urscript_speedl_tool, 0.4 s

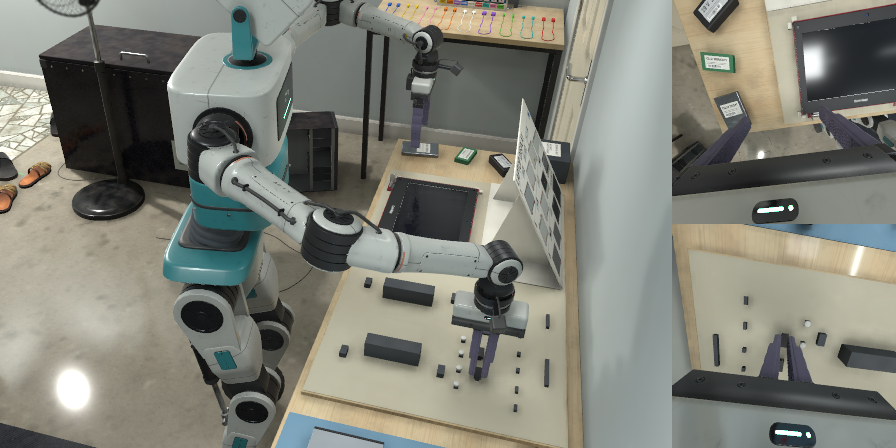R 289 966 893, 0 100 0, -97 0 26, 12. L 242 854 1654, 0 100 0, -26 0 -97, 128. Base. Camera 1003, 1 58 82, 100 -1 0

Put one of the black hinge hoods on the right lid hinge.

speedl(in_tool([-0.053, 0.039, -0.105, 0.00, 0.00, 0.00]), a=5) # right
rq_move(237) # right
speedl(in_tool([0.000, 0.000, 0.000, 0.00, 0.00, 0.00]), a=5) # left
rq_move(0) # left
set_base([0.000, 0.000, 0.000])
